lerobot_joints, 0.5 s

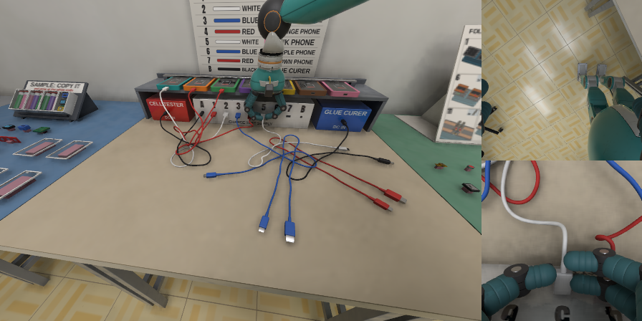R joints 58 81 -69 93 84 -67 -15, 446 -449 37, 7 -6 -100, 74 68 1, 8, tips 0 -13 129, 12 10 129, -12 14 131. L joints -3 145 30 86 -36 101 -69, 346 331 491, 0 0 -100, 0 -100 0, 126, tips 0 75 145, 12 -74 147, -12 -74 147. Torso joints 487. Base. Head -46 39. Camera 168 -61 255, 54 -56 -63, -72 -70 0
{"right_j1.pos": 58.4, "right_j2.pos": 81.0, "right_j3.pos": -69.3, "right_j4.pos": 93.1, "right_j5.pos": 83.5, "right_j6.pos": -67.1, "right_j7.pos": -15.0, "right_grip.pos": 6, "right_thumb_x.pos": 0.0, "right_thumb_y.pos": -13.0, "right_thumb_z.pos": 128.9, "right_index_x.pos": 11.5, "right_index_y.pos": 9.7, "right_index_z.pos": 128.7, "right_middle_x.pos": -11.5, "right_middle_y.pos": 14.1, "right_middle_z.pos": 131.1, "left_j1.pos": -3.4, "left_j2.pos": 145.1, "left_j3.pos": 29.6, "left_j4.pos": 85.8, "left_j5.pos": -35.8, "left_j6.pos": 100.6, "left_j7.pos": -69.4, "left_grip.pos": 100, "left_thumb_x.pos": 0.0, "left_thumb_y.pos": 75.1, "left_thumb_z.pos": 145.4, "left_index_x.pos": 11.5, "left_index_y.pos": -74.1, "left_index_z.pos": 146.5, "left_middle_x.pos": -11.5, "left_middle_y.pos": -74.1, "left_middle_z.pos": 146.5, "t1.pos": 487.0, "forward.pos": 0.0, "left.pos": 0.0, "turn_left.pos": 0.0, "pan.pos": -45.9, "tilt.pos": 39.1}

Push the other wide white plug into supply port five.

{"right_j1.pos": 61.1, "right_j2.pos": 84.9, "right_j3.pos": -67.1, "right_j4.pos": 99.2, "right_j5.pos": 85.6, "right_j6.pos": -71.9, "right_j7.pos": -12.3, "right_grip.pos": 20, "right_thumb_x.pos": 0.0, "right_thumb_y.pos": -21.1, "right_thumb_z.pos": 129.6, "right_index_x.pos": 11.5, "right_index_y.pos": 21.0, "right_index_z.pos": 130.2, "right_middle_x.pos": -11.5, "right_middle_y.pos": 20.2, "right_middle_z.pos": 130.5, "left_j1.pos": -3.4, "left_j2.pos": 145.1, "left_j3.pos": 29.6, "left_j4.pos": 85.8, "left_j5.pos": -35.8, "left_j6.pos": 100.6, "left_j7.pos": -69.4, "left_grip.pos": 100, "left_thumb_x.pos": 0.0, "left_thumb_y.pos": 75.1, "left_thumb_z.pos": 145.4, "left_index_x.pos": 11.5, "left_index_y.pos": -74.1, "left_index_z.pos": 146.5, "left_middle_x.pos": -11.5, "left_middle_y.pos": -74.1, "left_middle_z.pos": 146.5, "t1.pos": 487.1, "forward.pos": -0.1, "left.pos": 0.1, "turn_left.pos": 0.0, "pan.pos": -45.7, "tilt.pos": 39.1}
